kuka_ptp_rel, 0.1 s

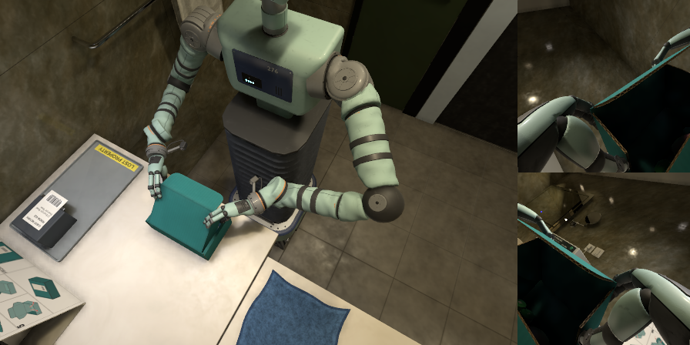R joints 5 31 -15 118 55 -22 -5, 475 -139 939, 58 50 -64, 58 29 76, 53, tips 12 6 104, 18 72 105, 4 71 105. L joints 64 55 -96 120 -29 -67 144, 472 54 937, 60 -48 -64, -59 27 -76, 53, tips 12 -6 105, 17 -73 105, 4 -70 105. Torso joints 270. Base. Camera 660 331 1757, -41 -26 -87, -50 86 -2

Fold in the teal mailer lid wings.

R: PTP_REL {A1 0.30, A2 -0.04, A3 0.45, A4 0.65, A5 -0.09, A6 -3.99, A7 2.64}
R: GRIP(43.6)
R: SET_thumb({thumb_x -0.3, thumb_y 7.5, thumb_z 0.1})
R: SET_index({index_x 0.0, index_y -5.3, index_z 0.0})
R: SET_middle({middle_x 0.0, middle_y -2.3, middle_z 0.2})
L: PTP_REL {A1 1.15, A2 0.28, A3 -0.30, A4 1.12, A5 4.31, A6 0.74, A7 -2.44}
L: GRIP(40.6)
L: SET_thumb({thumb_x -0.4, thumb_y -7.6, thumb_z -0.6})
L: SET_index({index_x 0.0, index_y 4.4, index_z -0.1})
L: SET_middle({middle_x 0.0, middle_y 1.6, middle_z -0.1})
